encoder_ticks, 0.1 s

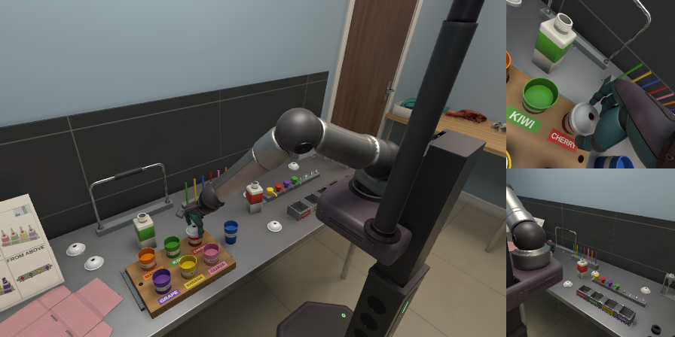R joints -78 66 -33 89 -17 14 84, 452 415 99, 0 0 -100, 100 1 0, 40, tips 15 7 124, 15 81 125, 6 44 66, -9 41 59, -21 41 54. Torso joints 816. Base. Camera -256 783 828, 64 -57 -52, -64 -77 5
1159,2798,1674,3061,1852,2203,2999,40,15,7,124,15,81,125,6,44,66,-9,41,59,-21,41,54,816,0,0,2048

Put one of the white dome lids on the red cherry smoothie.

1163,2772,1675,3072,1847,2211,2986,49,15,3,124,15,90,125,6,44,71,-9,41,62,-21,39,57,816,0,0,2048
